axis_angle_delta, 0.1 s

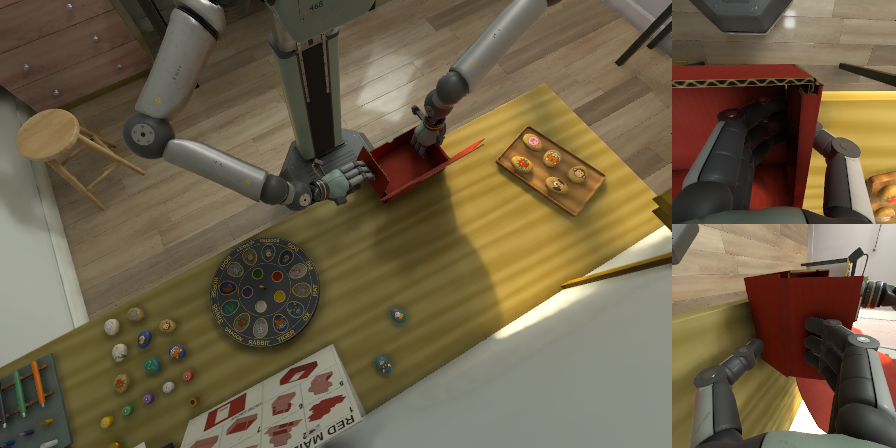R 425 -96 86, -3 87 -50, -1 50 87, 48, tips 0 -34 145, 23 32 147, 0 32 146, -23 32 146. L 407 166 17, 1 7 -100, 6 100 7, 4, tips 0 19 145, 23 -4 144, 0 -2 144, -23 0 144. Base. Camera 804 -358 976, -31 13 -94, 49 87 -4

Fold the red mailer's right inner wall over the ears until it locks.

right position: -0.1 3.3 0.5; rotation: -1.00 0.02 0.00 2.9; gripper: 5.0; thumb: 0.0 -0.1 0.0; index: 0.0 0.1 0.0; middle: 0.0 0.1 0.0; ring: 0.0 0.3 0.0
left position: -0.2 0.2 -1.3; rotation: -0.24 0.92 -0.31 0.3; gripper: 0.0; thumb: 0.0 -2.3 -1.0; index: 0.0 0.6 -0.2; middle: 0.0 0.8 -0.3; ring: 0.0 0.6 -0.2
base: 0.0 0.0 0.0
